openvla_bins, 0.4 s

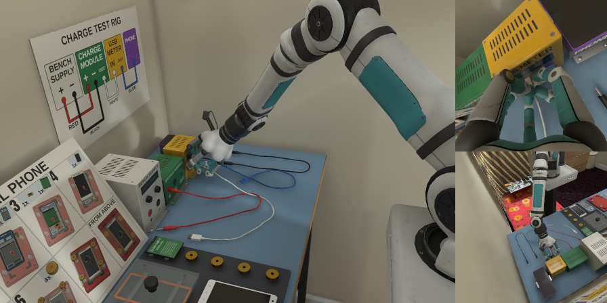R -99 39 1156, -65 54 54, 71 69 16, 1, tips 0 0 127, 18 -7 146, 8 10 132, -11 7 132, -16 -6 148. Base. Camera 647, -4 -87 -50

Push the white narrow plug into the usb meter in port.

129 128 128 128 128 128 0 128 128 128 127 131 128 126 126 129 131 127 129 127 127 128 128 128 128
